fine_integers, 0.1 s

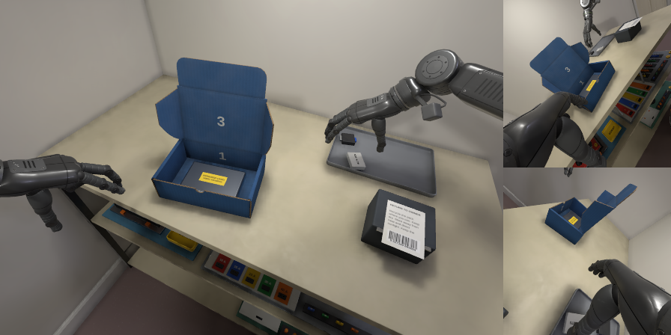R 524 -384 112, 0 -2 -100, 51 86 -2, 96, tips 15 -16 121, 21 110 122, 4 111 123, -12 111 120, -28 108 100. L 441 214 133, 6 -13 -99, -48 87 -14, 96, tips 15 12 123, 24 -106 124, 7 -107 125, -10 -40 66, -22 -39 60. Base. Head -13 42. Camera 119 -19 524, 66 -16 -73, -22 -98 2
52395,-38377,11218,8206,30250,-327,9600,1522,-1633,12092,2107,10968,12169,382,11085,12318,-1241,11074,11966,-2787,10823,9965,44094,21405,13346,-7796,30102,-2122,9600,1538,1174,12288,2407,-10596,12421,661,-10666,12486,-975,-3999,6639,-2171,-3904,5988,0,0,0,-2205,7274

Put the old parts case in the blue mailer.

54466,-42303,10425,5385,30919,-167,9600,1498,-1695,12047,2109,11013,12154,383,11103,12314,-1239,11091,11960,-2787,10781,9980,44126,21391,13337,-7798,30112,-2138,9600,1551,1145,12275,2448,-10670,12379,653,-10681,12486,-994,-4080,6561,-2156,-3907,5937,10,13,0,-2205,7274
